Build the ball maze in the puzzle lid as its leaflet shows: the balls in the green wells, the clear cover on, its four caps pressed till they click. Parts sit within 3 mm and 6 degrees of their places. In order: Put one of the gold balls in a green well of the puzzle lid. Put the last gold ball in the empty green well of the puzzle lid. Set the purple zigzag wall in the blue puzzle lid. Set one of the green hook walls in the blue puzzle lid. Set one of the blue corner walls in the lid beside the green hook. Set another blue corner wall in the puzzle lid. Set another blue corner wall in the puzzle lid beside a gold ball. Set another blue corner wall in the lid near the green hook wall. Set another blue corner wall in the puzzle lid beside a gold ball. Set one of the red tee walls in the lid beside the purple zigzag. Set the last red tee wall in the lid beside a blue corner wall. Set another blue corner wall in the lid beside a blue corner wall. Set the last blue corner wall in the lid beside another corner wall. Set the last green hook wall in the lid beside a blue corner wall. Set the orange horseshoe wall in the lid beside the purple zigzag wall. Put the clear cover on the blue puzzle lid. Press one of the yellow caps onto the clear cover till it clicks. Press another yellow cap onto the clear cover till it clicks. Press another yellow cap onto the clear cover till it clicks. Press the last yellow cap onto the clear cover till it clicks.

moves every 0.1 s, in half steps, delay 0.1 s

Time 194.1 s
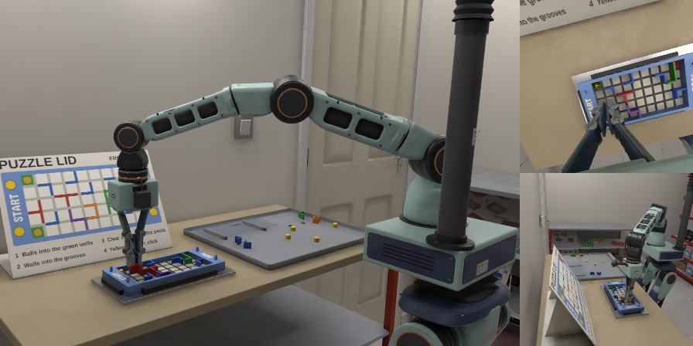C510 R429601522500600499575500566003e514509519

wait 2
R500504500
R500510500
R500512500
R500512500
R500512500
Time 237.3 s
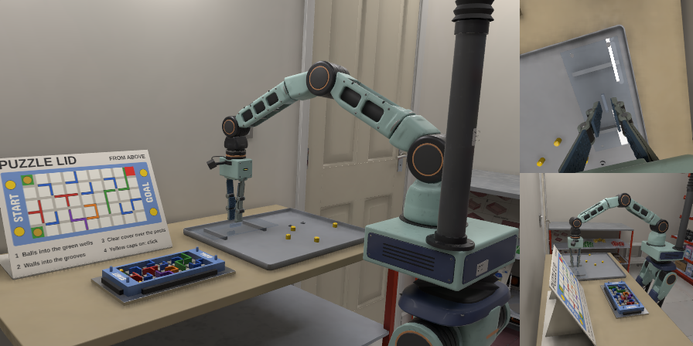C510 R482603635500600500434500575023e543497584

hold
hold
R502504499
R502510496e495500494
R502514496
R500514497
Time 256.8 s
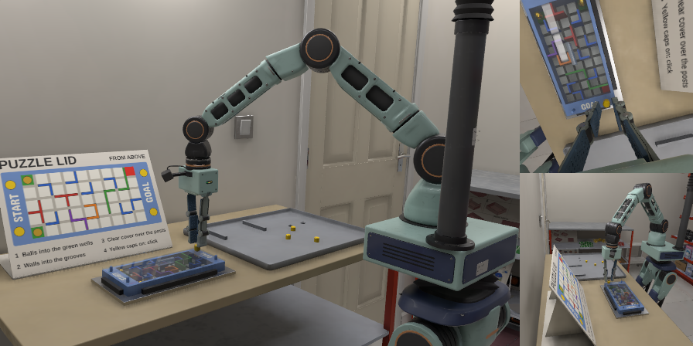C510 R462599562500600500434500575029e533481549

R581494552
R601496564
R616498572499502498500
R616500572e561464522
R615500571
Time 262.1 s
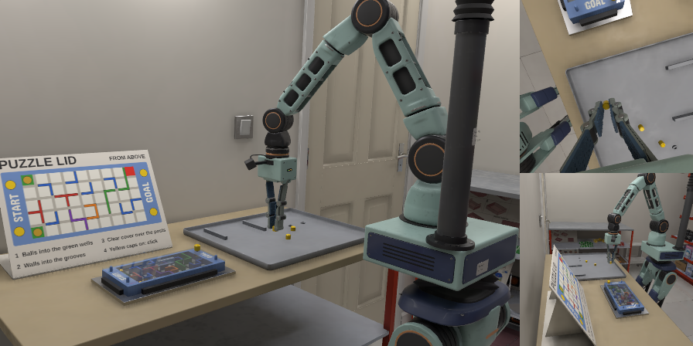C510 R509594580501600500434501575015e564460554

R405500413
R407500411500498503500
R411500416
R420502427
R430506436
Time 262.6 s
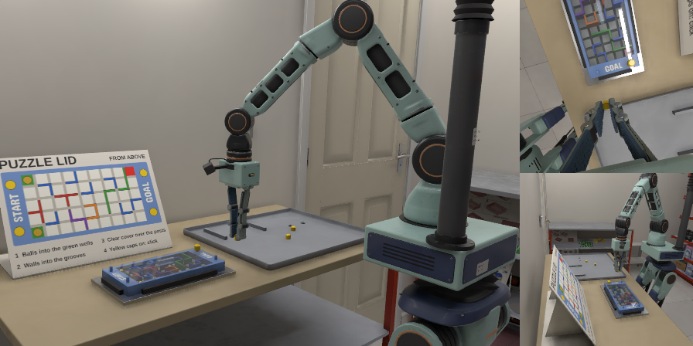C510 R485593557500600500434500575015e551465547

R449512452
R464514467
R479514481
R491514492
R499510498
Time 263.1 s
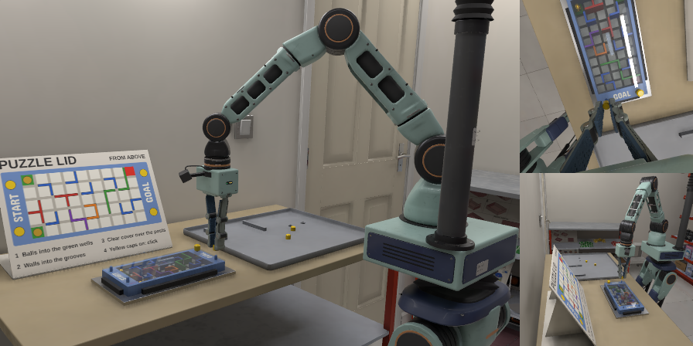C510 R474597547500600500434500575015e542471543

R501506502
R501506502
hold
R500502500
hold
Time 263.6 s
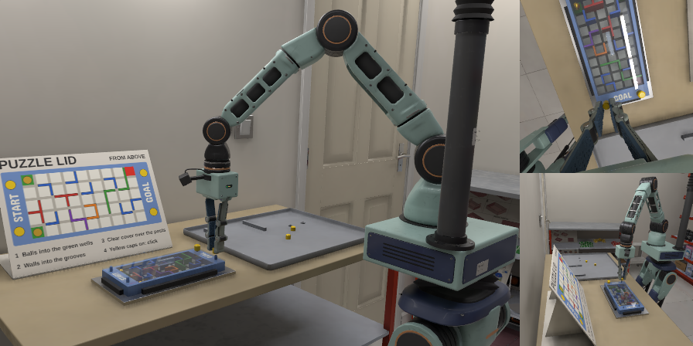C510 R474598547500600500434500575015e541472543

hold
R500504500
R500508500
R500510500
R500510500
R500512500
R500512500
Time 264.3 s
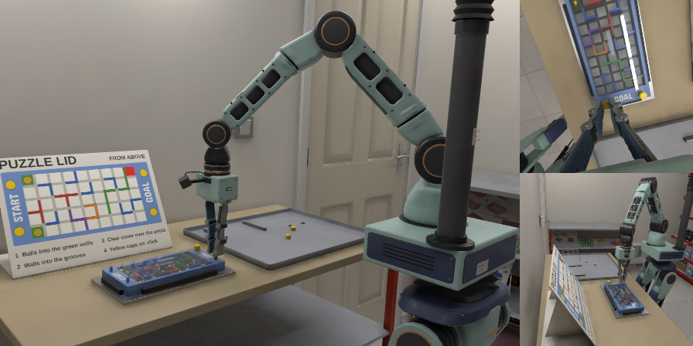C510 R474600547500600500434500575015e540473543

R500512500
R500512500
R500516500
R500518500
hold
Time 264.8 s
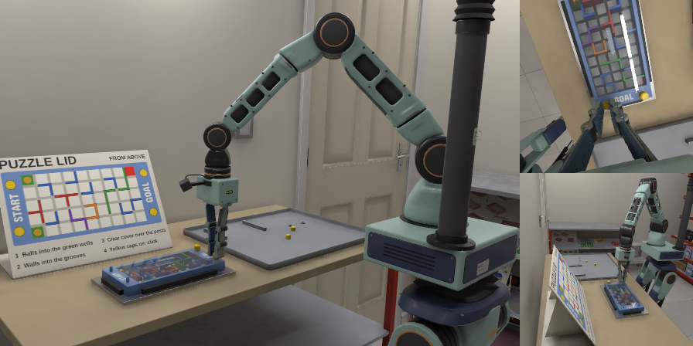C510 R474602547500600500434500575015e539473543

R500514500
R500508500
R500504500
R499502498
hold
hold
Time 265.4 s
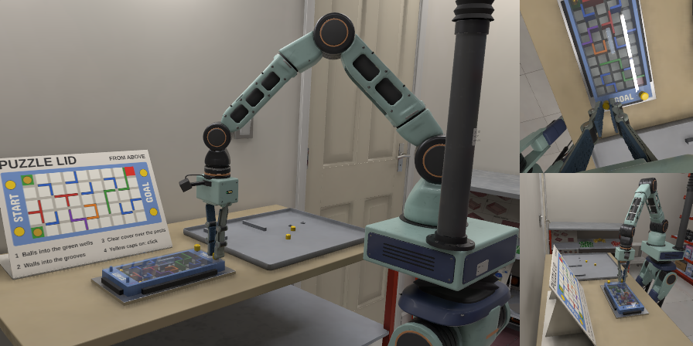C510 R474602547500600500434500575015e539473543

R500502500500500500510
R500502500500500500509
hold
hold
hold
hold
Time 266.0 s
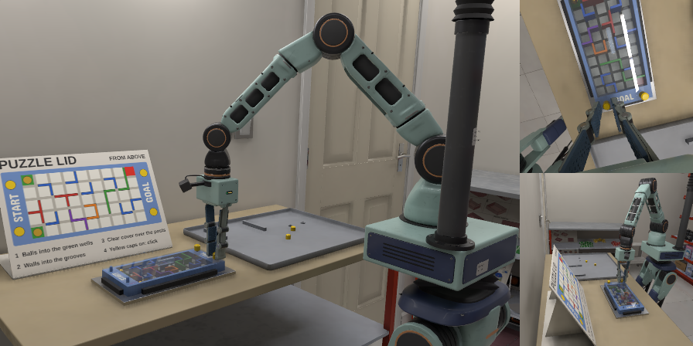C510 R474602547500600500434500575024e539473543

R500486500
R502474506
R515476527
R531486552500500500506
R547494581
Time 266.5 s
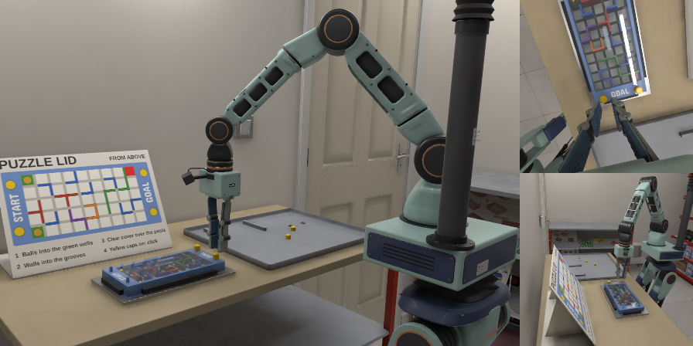C510 R476598551500600500434500575024e542471544

R560498602
R569500612
R567500614
R567500614499502498500e532496541
R570500617e532498541
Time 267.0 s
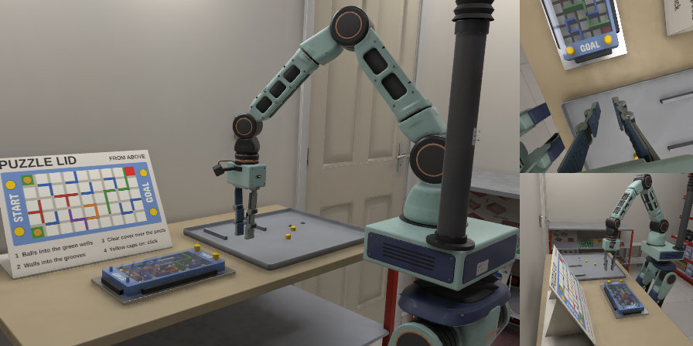C510 R493597579499600500434500575030e552467556

R568500615e533502545
R568500615e533506548
R567500614e530510548
R568500615e531514549
R567500616502502499500e530518551
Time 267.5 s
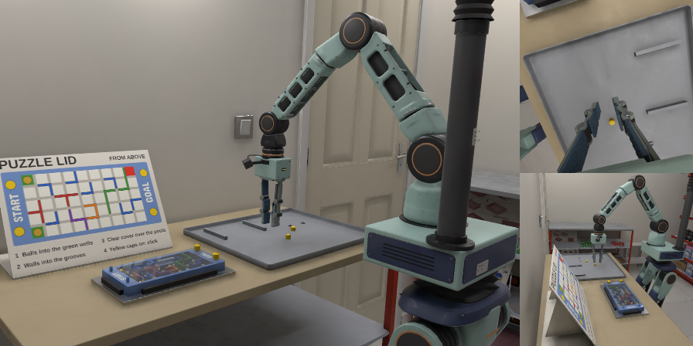C510 R511597611499600499434500576030e561468569

R566502612
R560506602
R552512587
R537520563
R524526540
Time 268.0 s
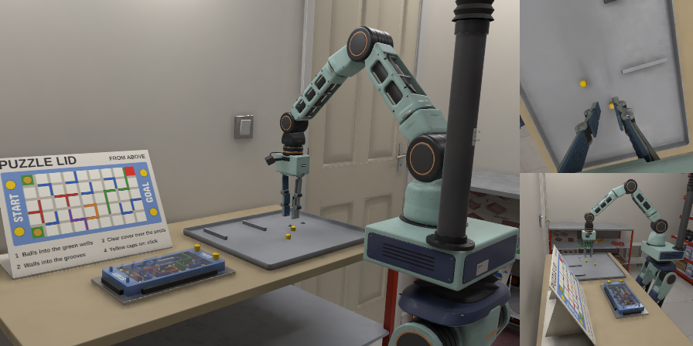C510 R527599638500600499435501576030e569475582

R511524519
R504518507
R500512500
R499506498
R500502500
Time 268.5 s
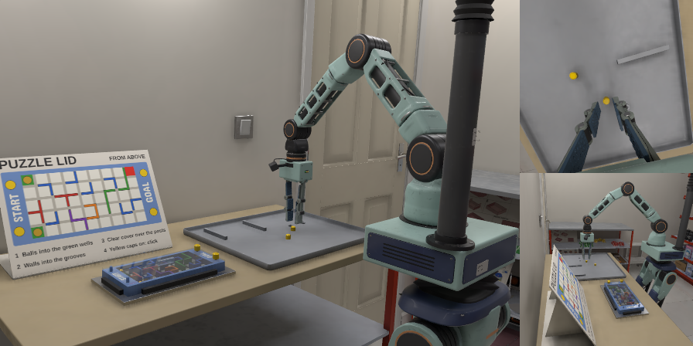C510 R529604642500600500435500576030e569479587

hold
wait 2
R499508498
R496514498
R496520498
R500520500
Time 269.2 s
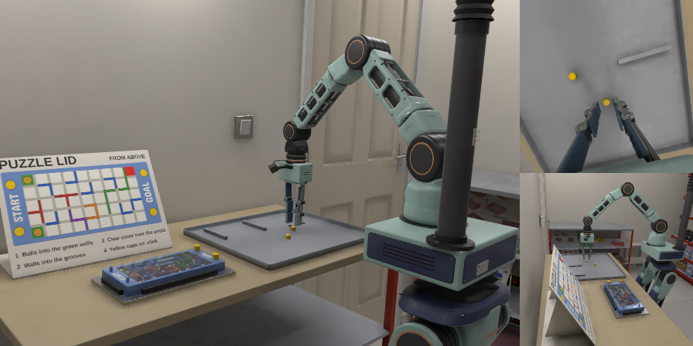C510 R529606641500600500435500576030e568480587

R502518499
R500514500
R500508500
R500506500
hold
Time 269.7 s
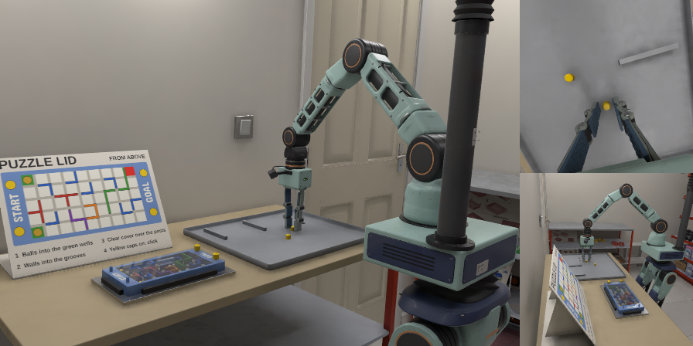C510 R529610641500600500435500576030e567482589

hold
R500500500500500500478
hold
hold
hold
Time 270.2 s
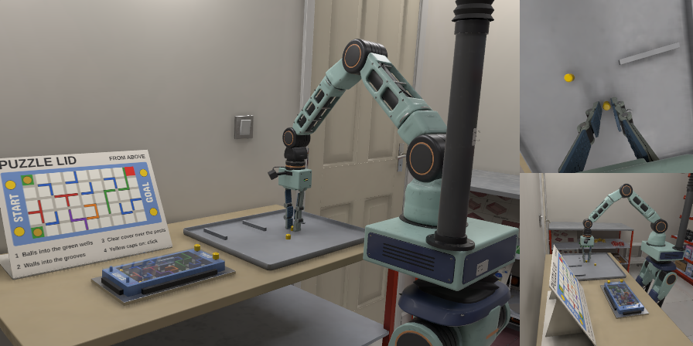C510 R529610641500600500435500576018e567482589

hold
hold
hold
hold
R500478500
R497454497
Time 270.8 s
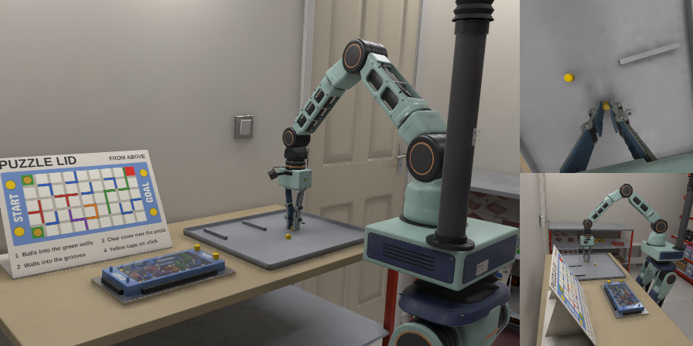C510 R529610641500600500435500576015e567482589

R488436486
R478432471
R460446450
R445466429
R431486409
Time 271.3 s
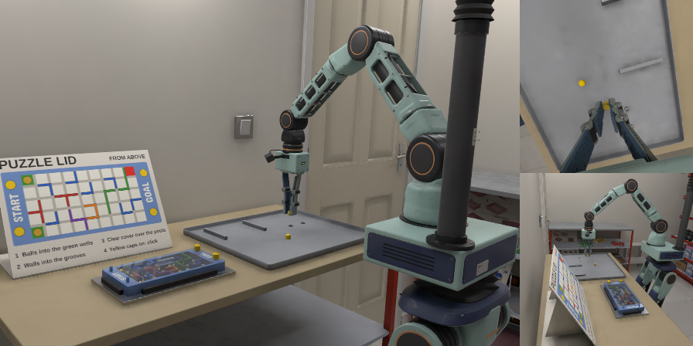C510 R524596635499600500435500576015e569473581

R424496397
R418500391
R418500394
R417500392
R418500391498498501500
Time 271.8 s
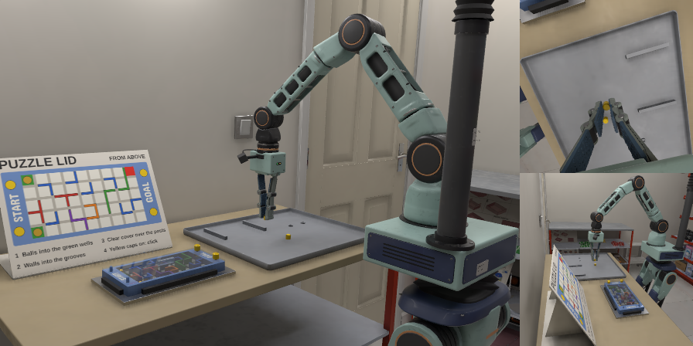C510 R504594608500600500435500576015e559469568

R418500391
R417500389
R416500391
R417500389e450514448
R418500391501500502500e450518448
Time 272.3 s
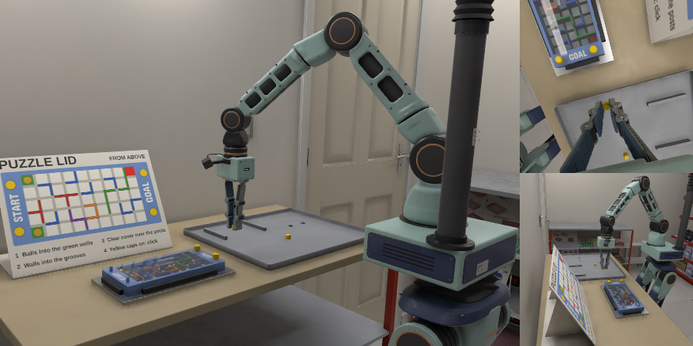C510 R481594578501600499435501576015e548471557

R417500389e452524452
R416500391e452530452
R418500391
R417502389500498503500
R417502389
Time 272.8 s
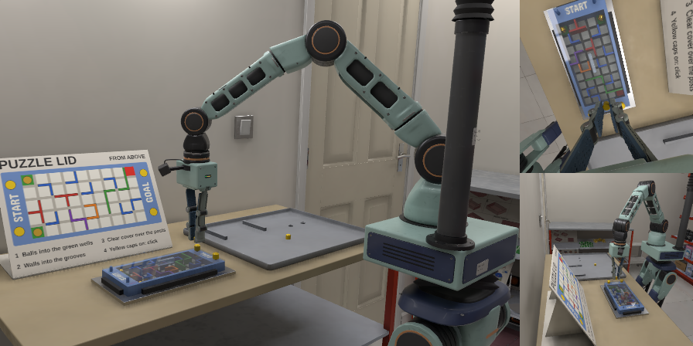C510 R459594548501600500435500576015e534479543

R418500391
R421500394
R426502400
R434506412
R450510435
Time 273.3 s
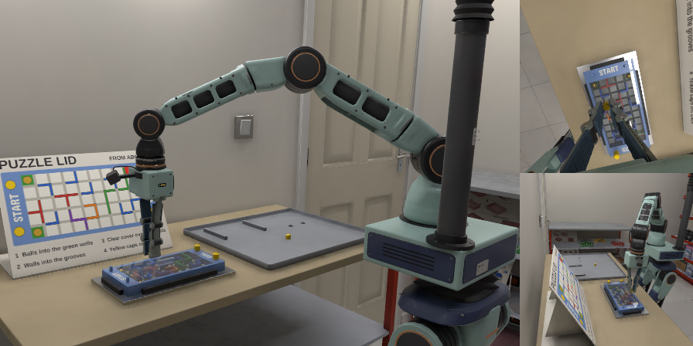C510 R438594519501600500434500575015e520496528

R464514454
R478516471
R488516486
R496510498
R500506500
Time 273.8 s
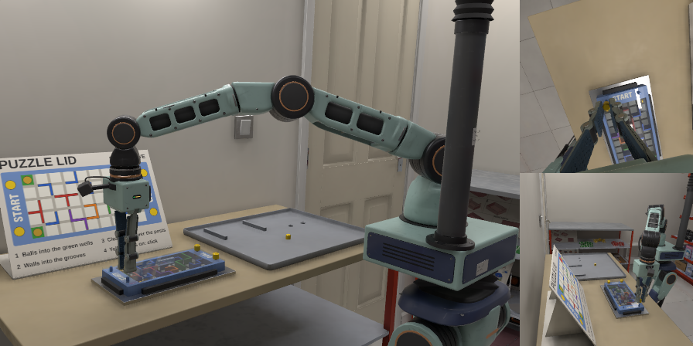C510 R429597507500600500434500575015e514509521

R500504500
R500504500
hold
hold
hold
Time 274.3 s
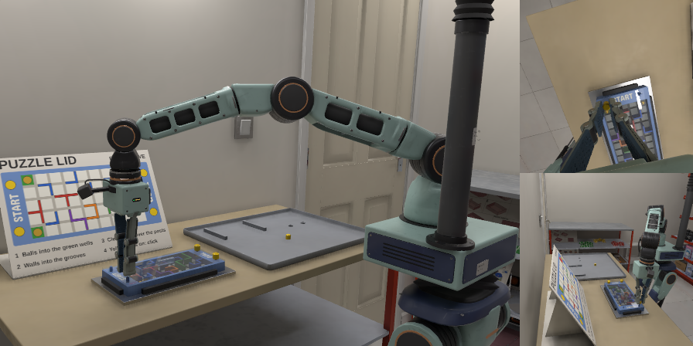C510 R429599507500600500434500575015e514510521

R501502502
R503508500
R503510500
R501510502
R500510500
R500512500
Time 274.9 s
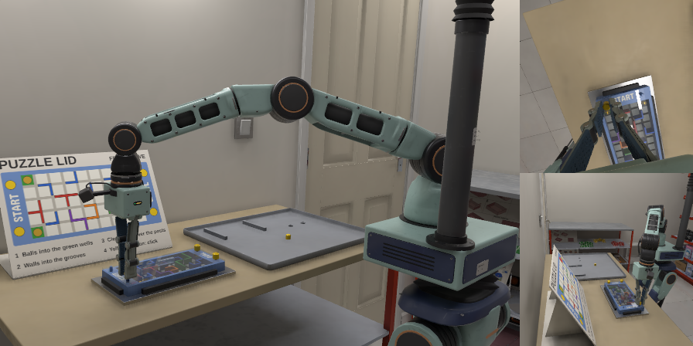C510 R429601508500600500434500575015e514510521

R500514500
R500512500
R500516500
hold
hold
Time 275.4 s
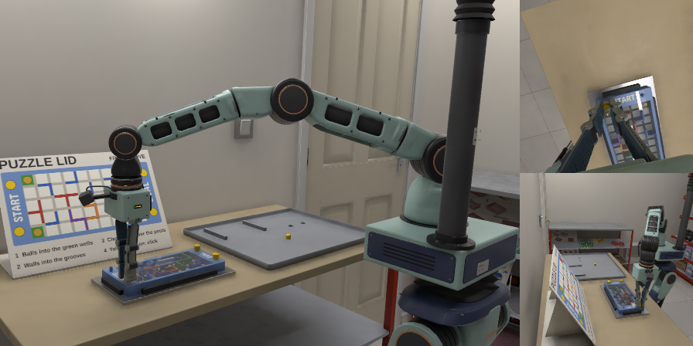C510 R429602507499600500434500575015e513511521

R501512502
R501506502
R501502502
R501500502
hold
hold
R500500500500500500510
R500500500500500500509
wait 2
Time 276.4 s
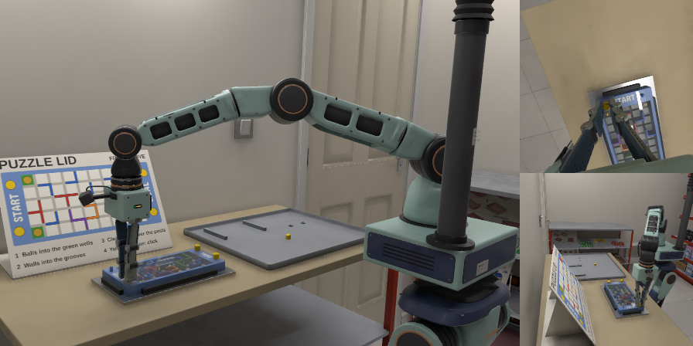C510 R429602508500600499434500575015e514510521

hold
hold
hold
hold
R501486502
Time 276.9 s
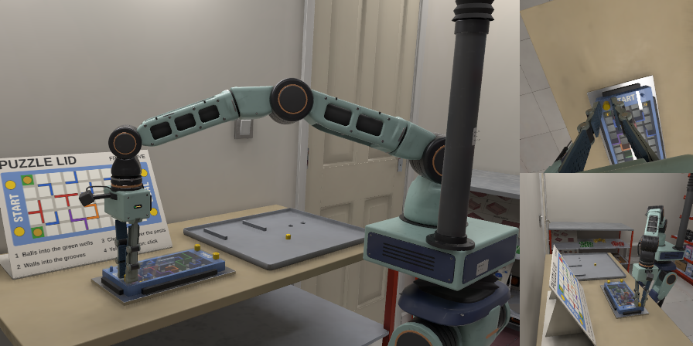C510 R430602508500600500434500575024e514510521

R505474506500500500506
R521476524502498499500
R541488549
R560492575503496497500
R578494596505494496500
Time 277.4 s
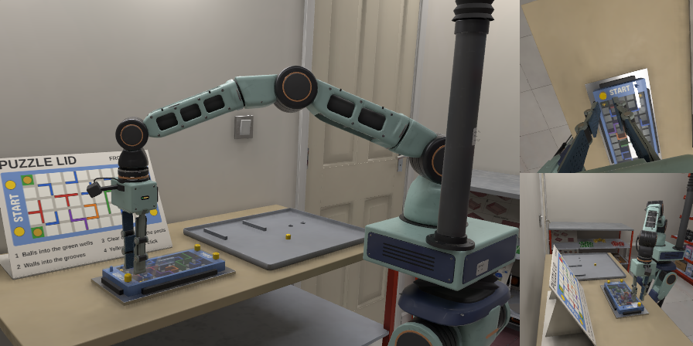C510 R434598513500600500433500575030e517502524

R586498602506494495500
R589500605508494494500
R591500604506494492500
R589500603506492492500
R590500607506492492500
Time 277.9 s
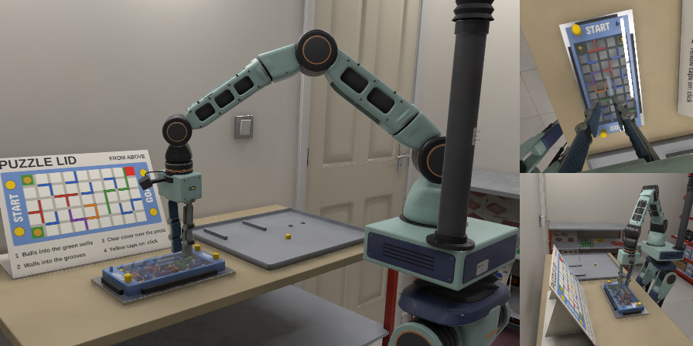C510 R457597540503600506429498571030e529482537

R589498603506494492500
R588498604506494492500
R588500604506494492500
R588500604506494492500
R588500601508492494500
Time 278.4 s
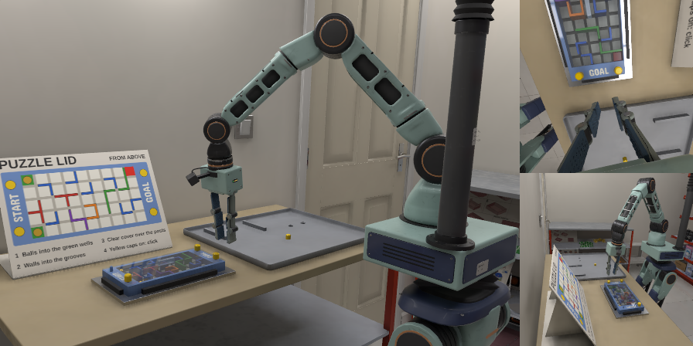C510 R481597569508599512424498565030e541472547

R591500604508492494500
R589498605506494492500e533486524
R588498604506494492500e529490525
R586500602505494493500e529492528
R582504593505494493500e525496529
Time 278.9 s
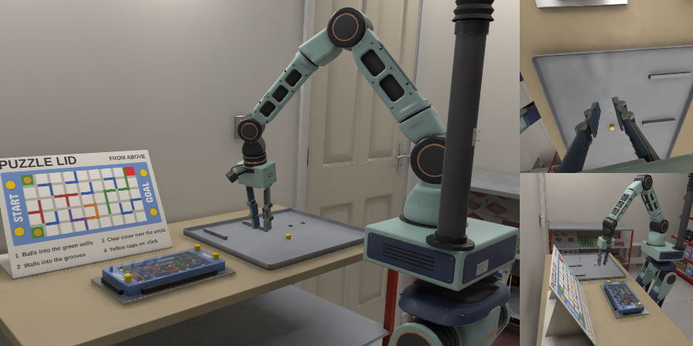C510 R505597597513597519420499560030e551468555

R570508580506494495500
R552514561
R535522541503498497500
R518524521
R505518506
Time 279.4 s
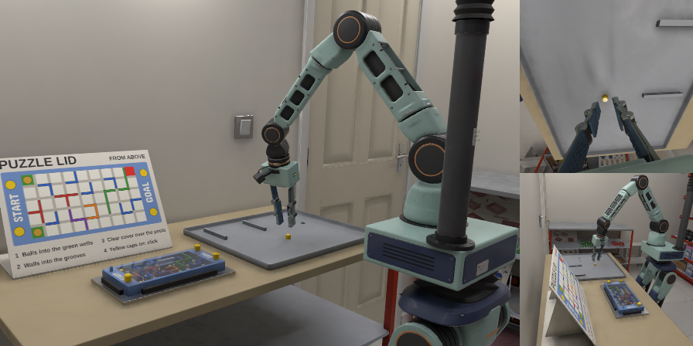C510 R522601617515596522418500557030e556468563

R501512502
R500508500
hold
R499500498
hold
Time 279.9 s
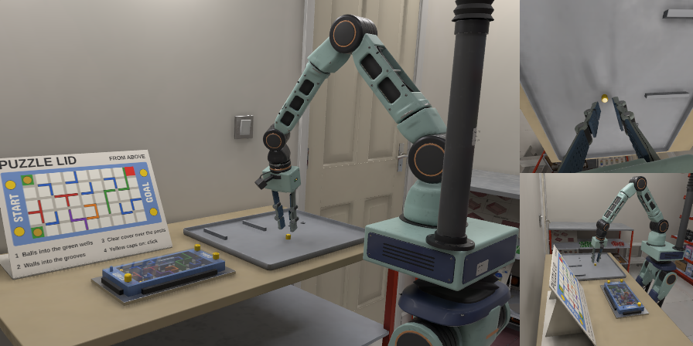C510 R522604618516596523418500557030e554470564

hold
R502508499
R503516497
R503522497
R500522500
R501518502
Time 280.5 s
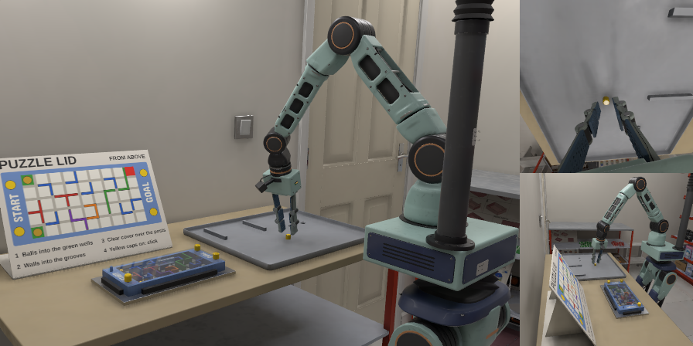C510 R523607617516596523418500557030e553471565

R501514502
R500510500
R500506500
R500502500
hold
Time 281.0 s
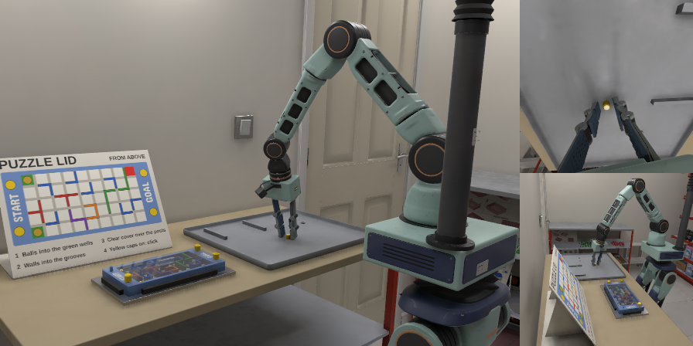C510 R523610617516596523418500557030e551473566

R500500500500500500478
hold
hold
hold
hold
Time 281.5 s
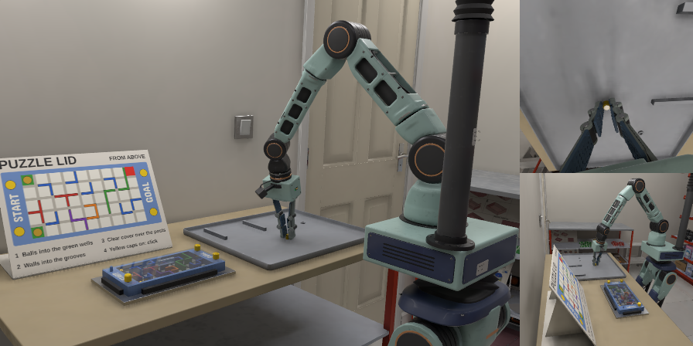C510 R523610617516596523418500557015e551473566

hold
hold
hold
R500480500
R497458497
R488440489498494501500
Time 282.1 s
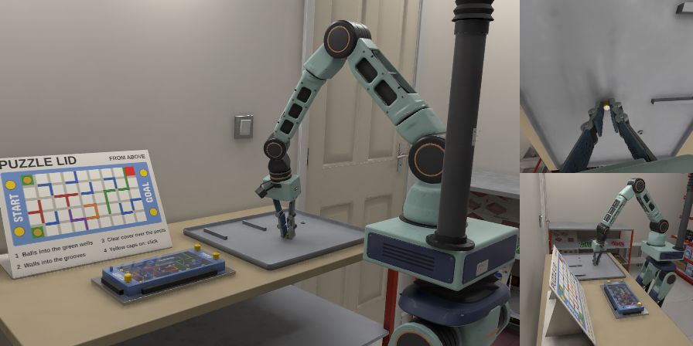C510 R523609617516596523417500557014e552472565

R476434478497488500500
R458446462496482498500
R439464447496478501500
R421484431496472501500
R410494419496468501500
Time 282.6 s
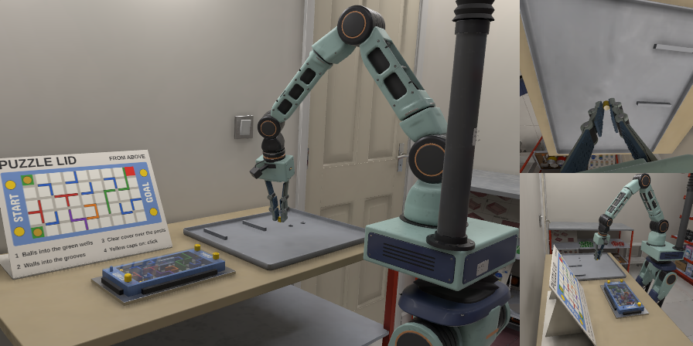C510 R514595609512597523411500546014e558465559

R404502411497464500500
R402502412496464501500
R402502412496464501500
R401500414497464503500
R401500411498464504500
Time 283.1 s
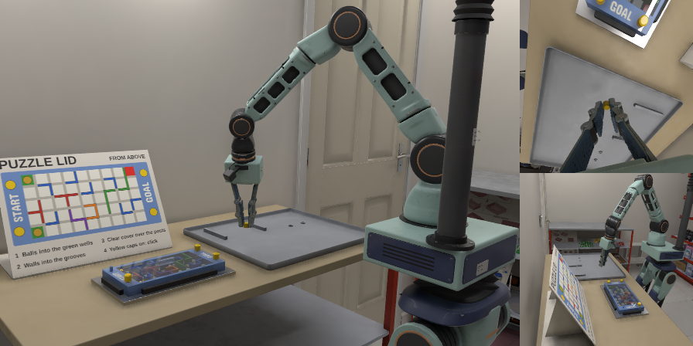C510 R489594586505597522401501515014e549468553

R402500412500464503500
R402502412500464503500
R405502413500464503500
R402500412500464503500e453536466
R401500411503464503500e451540463
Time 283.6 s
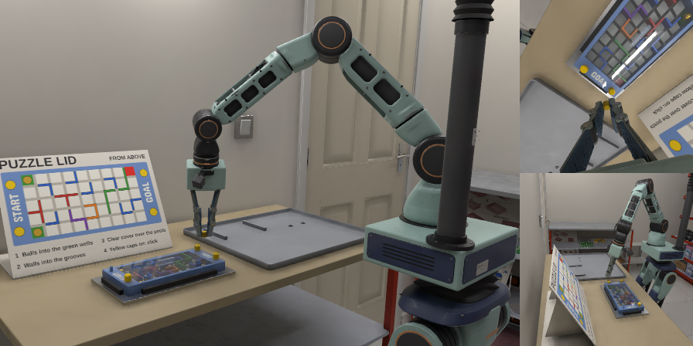C510 R462594562496598522402500481014e537476547

R402502412503464503500e452546465
R404500414503464503500e453552463
R404500411504464505500e454558461
R406502414504466505500
R417504423504470505500
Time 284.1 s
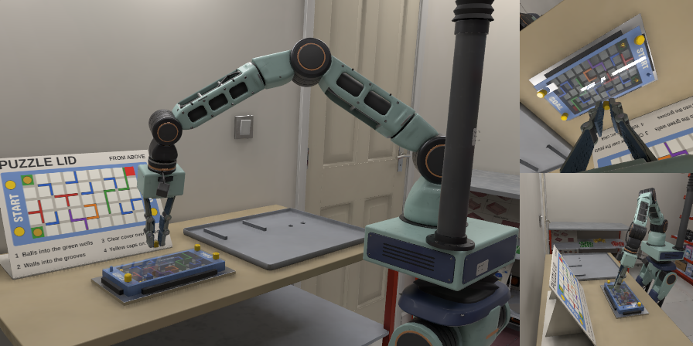C510 R436594538488597521414500449014e524490537

R429506437503476503500
R445510450503484503500
R462514467
R479514481501498502500
R491512492501498502500
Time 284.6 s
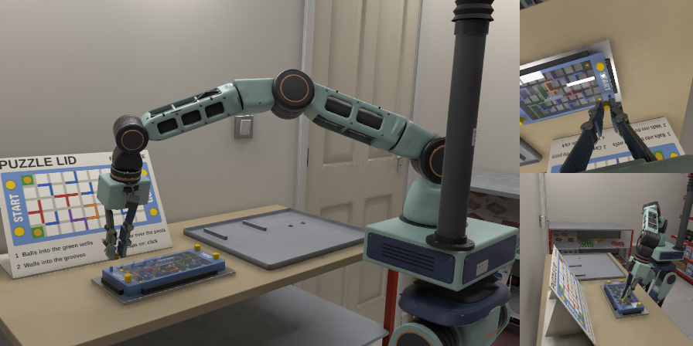C510 R419596522482596521425500434014e514508527

R496510498
R500508500
R500506500
R500504500
hold
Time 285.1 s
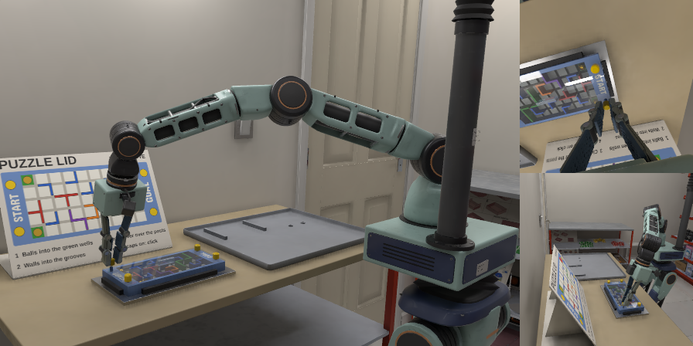C510 R418599521482596521425500434014e513510525

hold
hold
R500502500
R500506500
R500512500
R500512500
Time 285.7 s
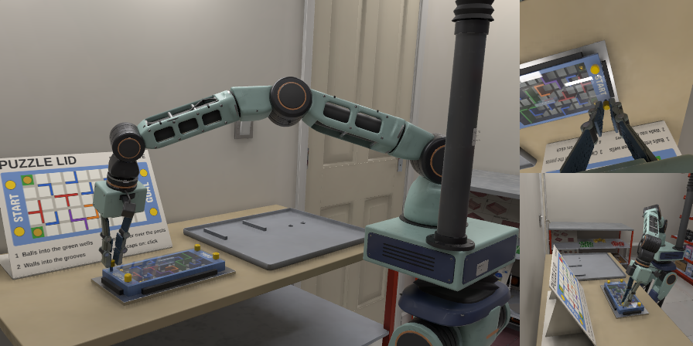C510 R418600521482596521425500434014e513511525

R500512500
R500512500
R500512500
R500516500
R500518500
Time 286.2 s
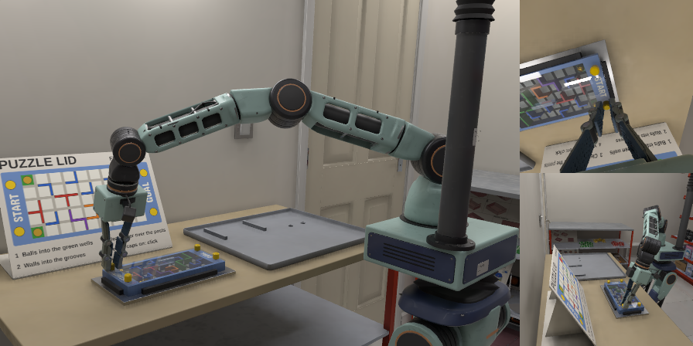C510 R418602521481596521425500434014e513512525

R500518500
R500514500
R500510500
R500506500
R500502500
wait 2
